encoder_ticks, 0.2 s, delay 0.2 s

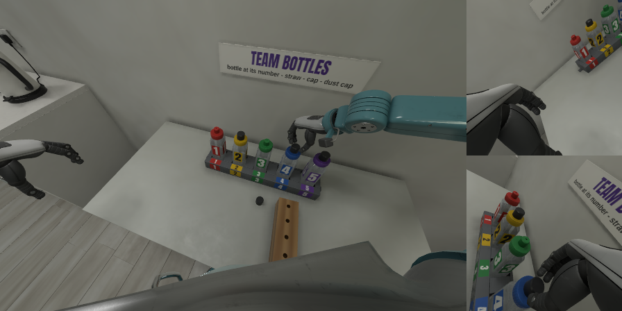R joints 114 76 -121 128 57 -49 49, 441 -290 230, 1 0 -100, 96 27 1, 30, tips 15 22 125, 21 67 125, 4 67 126. L joints 110 96 -100 125 89 -57 5, 397 373 293, 0 0 -100, -90 43 0, 85, tips 15 3 124, 21 -97 125, 4 -97 125. Torso joints 352. Base. Camera 127 -13 622, 61 -11 -78, -18 -98 0
3345,2908,669,3500,2700,1494,2609,30,15,22,125,21,67,125,4,67,126,3300,3136,905,3468,3055,1397,2101,85,15,3,124,21,-97,125,4,-97,125,352,0,0,2048

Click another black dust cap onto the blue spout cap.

3346,2961,671,3547,2691,1477,2595,39,15,20,125,21,73,125,4,74,126,3300,3135,904,3468,3055,1398,2101,85,15,3,125,21,-97,125,4,-97,125,352,0,0,2048
